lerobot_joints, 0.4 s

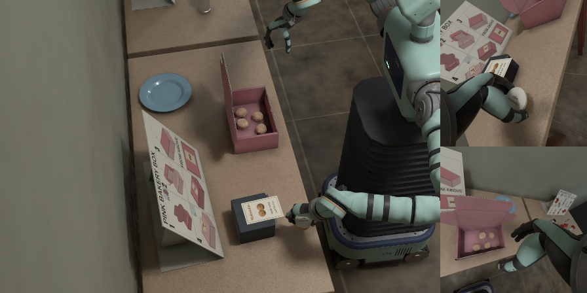R joints 141 47 -98 93 -103 107 -97, 471 -36 352, -5 27 -96, 69 -68 -23, 53, tips 12 6 105, 18 73 105, 3 72 105. L joints 20 87 -17 102 111 -63 6, 462 418 64, -10 -1 -99, -89 46 9, 40, tips 12 -13 105, 18 -66 105, 3 -65 105. Torso joints 241. Base. Camera 715 1206 1496, -2 -61 -79, -99 10 -6
{"right_j1.pos": 141.2, "right_j2.pos": 46.7, "right_j3.pos": -98.5, "right_j4.pos": 92.8, "right_j5.pos": -103.3, "right_j6.pos": 107.1, "right_j7.pos": -97.2, "right_grip.pos": 66, "right_thumb_x.pos": 12.2, "right_thumb_y.pos": 6.0, "right_thumb_z.pos": 104.6, "right_index_x.pos": 17.5, "right_index_y.pos": 72.6, "right_index_z.pos": 105.0, "right_middle_x.pos": 3.0, "right_middle_y.pos": 71.7, "right_middle_z.pos": 105.0, "left_j1.pos": 20.0, "left_j2.pos": 86.6, "left_j3.pos": -17.5, "left_j4.pos": 101.6, "left_j5.pos": 111.4, "left_j6.pos": -63.0, "left_j7.pos": 6.2, "left_grip.pos": 50, "left_thumb_x.pos": 12.5, "left_thumb_y.pos": -12.9, "left_thumb_z.pos": 104.6, "left_index_x.pos": 18.1, "left_index_y.pos": -65.9, "left_index_z.pos": 105.3, "left_middle_x.pos": 3.4, "left_middle_y.pos": -65.4, "left_middle_z.pos": 105.2, "t1.pos": 240.7, "forward.pos": 0.0, "left.pos": 0.0, "turn_left.pos": 0.0}

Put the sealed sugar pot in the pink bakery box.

{"right_j1.pos": 141.1, "right_j2.pos": 46.6, "right_j3.pos": -98.5, "right_j4.pos": 92.6, "right_j5.pos": -103.3, "right_j6.pos": 107.1, "right_j7.pos": -97.3, "right_grip.pos": 67, "right_thumb_x.pos": 12.3, "right_thumb_y.pos": 5.6, "right_thumb_z.pos": 104.6, "right_index_x.pos": 17.4, "right_index_y.pos": 72.9, "right_index_z.pos": 105.8, "right_middle_x.pos": 3.0, "right_middle_y.pos": 71.9, "right_middle_z.pos": 105.0, "left_j1.pos": 35.4, "left_j2.pos": 82.8, "left_j3.pos": -24.7, "left_j4.pos": 109.4, "left_j5.pos": 109.0, "left_j6.pos": -71.5, "left_j7.pos": 22.7, "left_grip.pos": 32, "left_thumb_x.pos": 13.5, "left_thumb_y.pos": -22.1, "left_thumb_z.pos": 103.7, "left_index_x.pos": 17.7, "left_index_y.pos": -57.7, "left_index_z.pos": 104.4, "left_middle_x.pos": 3.5, "left_middle_y.pos": -62.1, "left_middle_z.pos": 104.6, "t1.pos": 240.6, "forward.pos": -0.1, "left.pos": 0.1, "turn_left.pos": 0.0}
